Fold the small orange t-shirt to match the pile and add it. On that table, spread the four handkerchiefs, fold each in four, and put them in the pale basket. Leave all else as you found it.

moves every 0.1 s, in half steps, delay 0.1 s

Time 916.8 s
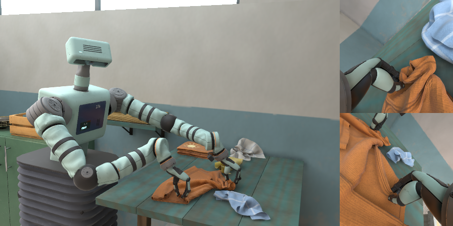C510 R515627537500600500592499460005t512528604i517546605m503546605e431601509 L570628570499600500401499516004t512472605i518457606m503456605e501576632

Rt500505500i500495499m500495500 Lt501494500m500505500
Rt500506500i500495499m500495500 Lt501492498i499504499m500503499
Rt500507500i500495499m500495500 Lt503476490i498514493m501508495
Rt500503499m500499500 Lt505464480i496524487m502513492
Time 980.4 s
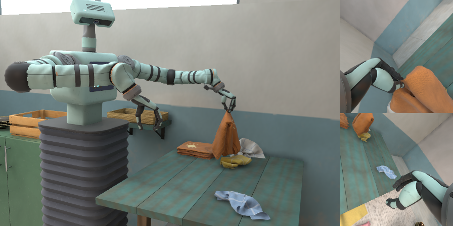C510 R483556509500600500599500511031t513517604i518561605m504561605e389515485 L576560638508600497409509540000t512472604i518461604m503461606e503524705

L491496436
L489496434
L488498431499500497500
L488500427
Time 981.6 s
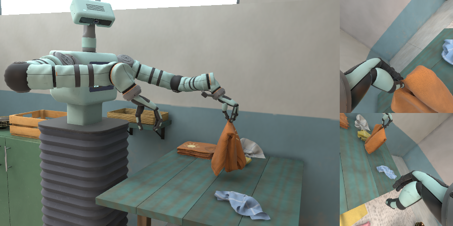C510 R483556508500600500599500511031t513517604i518561605m504561605e389515485 L569564590511599495409512540000t512472604i518461604m503461606e511530668

L490508464497500497500
L493510478
L493512491499500497500
L487516499
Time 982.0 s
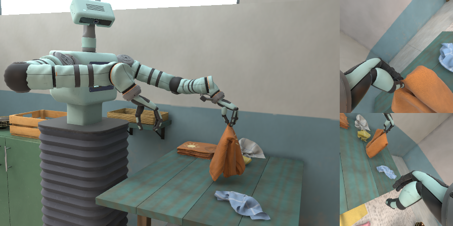C510 R483556508500600500599500511031t513517604i518561605m504561605e389515485 L568567583513599494409514539000t512472604i518461604m503461606e510532663

L483522504499500497500
L477528508
L472530511499500497500
L472532513e493518519
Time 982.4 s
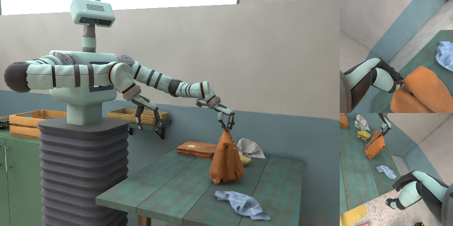C510 R483556508500600500599500511031t513517604i518561605m504561605e389515485 L563574584515599494409516539000t512472604i518461604m503461606e508537666

L472532513499502497500
L473530513
L475530514498500499500
L475528514
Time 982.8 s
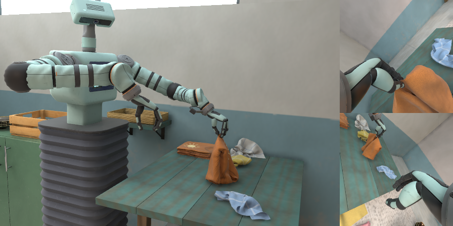C510 R483556508500600500599500511031t513517604i518561605m504561605e389515485 L558581587516598493410518540000t512472604i518461605m503461606e506541671

L474526511499500497500
L474526511
L476524512499500497500
L475524514
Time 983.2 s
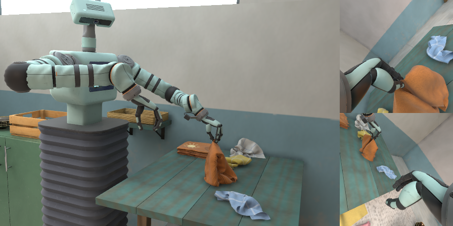C510 R483556508500600500599500511031t513517604i518561605m504561605e389515485 L552587589518598492410520540000t512472604i518461605m503461606e504546674

L473526513499500497500
L473524513
L473524513499500497500
L473526513e489514513
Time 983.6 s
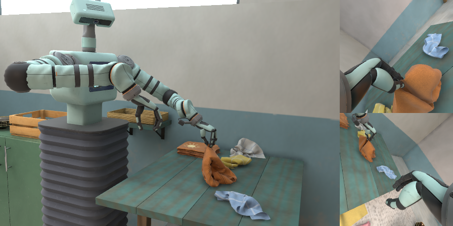C510 R483556509500600500599500511031t513517604i518561605m504561605e389515485 L547594591520598491411522540000t512472604i518461605m503461606e500551678

L473524513499500497500e489514513
L473524515e486516514
L473522513498500499500e487516512
L477518510e487514510
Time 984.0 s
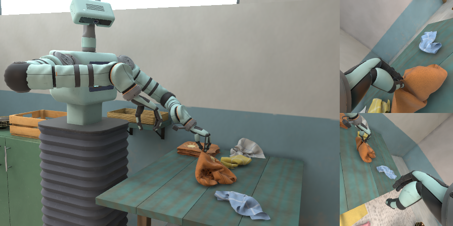C510 R483556508500600500599500511031t513517604i518561605m504561605e389515485 L541599594521597491411523539000t512472604i518461605m503461606e497554681

L484512509499500497500e491510507
L491504507
hold
hold
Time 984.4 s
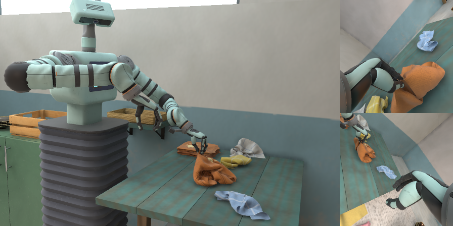C510 R483556508500600500599500511031t513517604i518561605m504561605e389515485 L539601595522597490411524539000t512472604i518461605m503461606e496556682

hold
hold
hold
L500498504
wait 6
L493502506500498500500
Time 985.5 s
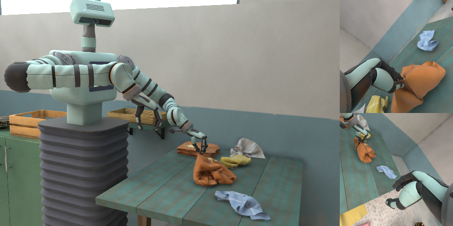C510 R483556508500600500599500511031t513517604i518561605m504561605e389515485 L539602595522597490411524539000t512472604i518461605m503461606e496555682

L489508511
L486516514499498502500
L483520517501498503500
L480522518502498501500
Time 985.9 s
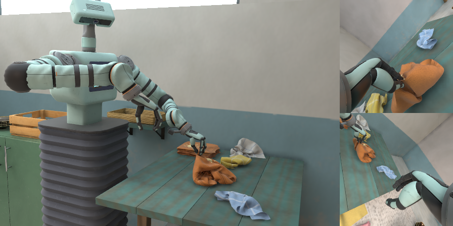C510 R483556509500600500599500511031t513517604i518561605m504561605e389515485 L537605597521597491410523538000t512472604i518461605m503461606e494558684

L479522520501496503500
L480520518
L480520518500498500500
L478522517502496501500
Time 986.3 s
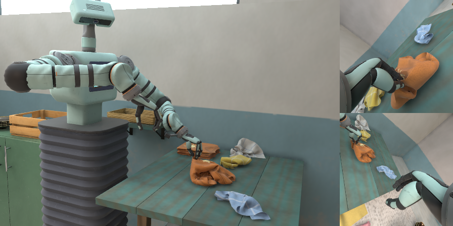C510 R483556509500600500599500511031t513517604i518561605m504561605e389515485 L532610601520598492409522536000t512472604i518461605m503461606e490561687

L479520515501496503500e491508507
L479520515500498500500e492506510
L479518515499498497500
L479518515
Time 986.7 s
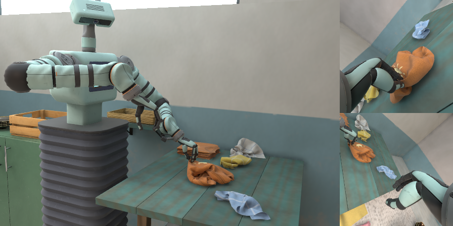C510 R483556508500600500599500511031t513517604i518561605m504561605e389515485 L528615604520598493409522534000t512472604i518461605m503461606e488563689

L479518515499498497500
L480518514499498497500
L480518514499498497500
L480516514499498497500
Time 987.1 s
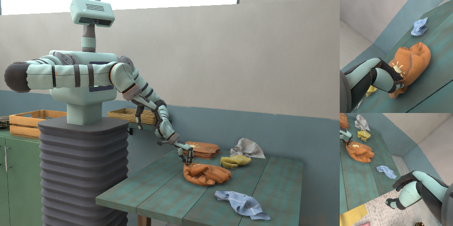C510 R483556509500600500599500511031t513517604i518561605m504561605e389515485 L523620607522597492408523533000t512472604i518461605m503461606e484566691

L480516514499498497500
L483512511499498497500
L488508508499498497500
L493504506
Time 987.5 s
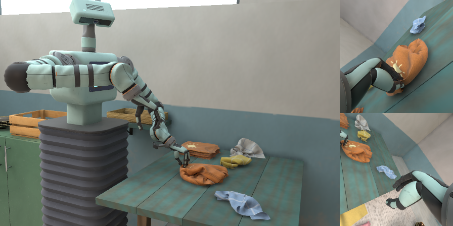C510 R483556508500600500599500511031t513517604i518561605m504561605e389515485 L520623609524597492408525531000t512472604i518461605m503461606e480568693

R499496504
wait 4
Lt506463479i496523485m502513491
Lt503477490i499510494m501501496
Lt501499498i500489500m500485499
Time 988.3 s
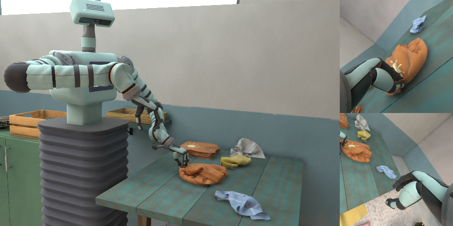C510 R483556508500600500599500511031t513517604i518561605m504561605e389515485 L520624609525597492408526531000t512472604i518461605m503461606e480568693

Lt500511501i501481502m500481501
Lt501514501i503479500m500484500
Lm500489500
Lt500505500i500495499
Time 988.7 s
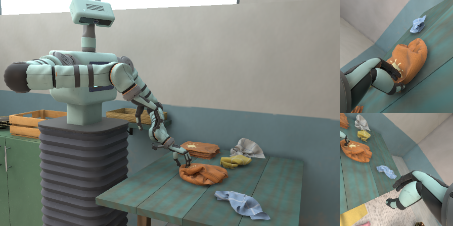C510 R483556508500600500599500511031t513517604i518561605m504561605e389515485 L520624609525597492408526531027t513481604i518441605m503442605e480568693

Lt500501500
hold
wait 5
L498496506
L496492505501502503500
